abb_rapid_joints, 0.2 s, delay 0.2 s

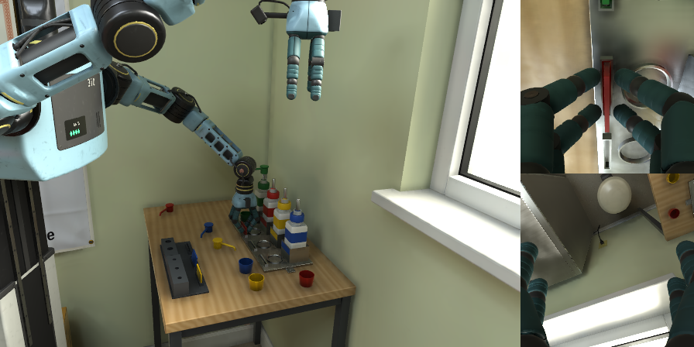R joints 123 -5 -129 17 -42 111 109, 577 -113 581, 0 0 -100, 0 100 0, 112, tips 19 -66 131, 19 66 131, -19 66 131, -19 -66 131. L joints 55 64 -96 71 -93 49 32, 422 461 35, 0 -1 -100, 92 40 0, 11, tips 18 14 131, 19 -13 131, -19 -13 131, -19 14 131. Torso joints 853. Base. Camera 553 -787 642, -6 95 -31, 100 7 4
T_ROB_R: MoveAbsJ [123.2,-5.2,-129.0,16.8,-41.6,111.0,109.4], vmax, fine, tool0;
T_ROB_R: g_MoveTo 111.7;
T_ROB_R: Set_thumb [18.6,-65.9,131.2];
T_ROB_R: Set_index [18.6,65.7,131.2];
T_ROB_R: Set_middle [-18.6,65.7,131.2];
T_ROB_R: Set_ring [-18.6,-65.7,131.2];
T_ROB_L: MoveAbsJ [54.7,64.1,-95.6,71.2,-93.1,49.4,32.3], vmax, fine, tool0;
T_ROB_L: g_MoveTo 10.8;
T_ROB_L: Set_thumb [18.4,13.5,130.9];
T_ROB_L: Set_index [18.6,-13.4,130.8];
T_ROB_L: Set_middle [-18.6,-13.0,130.8];
T_ROB_L: Set_ring [-18.6,13.7,130.9];
Set_torso [852.6];
Set_base [0.0,0.0,0.0];

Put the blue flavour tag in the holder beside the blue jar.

T_ROB_R: MoveAbsJ [123.3,-5.0,-129.0,17.2,-41.6,110.9,109.5], vmax, fine, tool0;
T_ROB_L: MoveAbsJ [56.2,66.6,-95.3,74.8,-94.1,51.1,33.6], vmax, fine, tool0;
T_ROB_L: g_MoveTo 14.4;
T_ROB_L: Set_thumb [18.3,14.7,131.0];
T_ROB_L: Set_index [18.6,-15.0,130.5];
T_ROB_L: Set_middle [-18.6,-14.6,130.5];
T_ROB_L: Set_ring [-18.6,15.4,131.0];
Set_base [-0.1,-0.1,0.0];
